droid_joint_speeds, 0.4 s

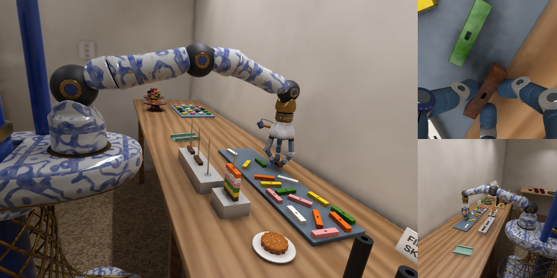R joints 2 69 -1 42 0 69 0, 707 -31 47, 2 -1 -100, 100 -5 2, 20, tips 0 -18 146, 16 10 146, -15 10 146. Torso joints 527. Base. Camera 168 -730 383, 34 89 -31, 94 -33 7

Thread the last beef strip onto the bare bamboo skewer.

[0.09, -0.91, 0.01, 1.27, 0.00, -0.35, -0.12, 0.96, 0.000, 0.000, 0.000, 0.000, 0.000, 0.000, 0.000, 0.000, 0.000, 0.000, 0.000, 0.000, 0.000]
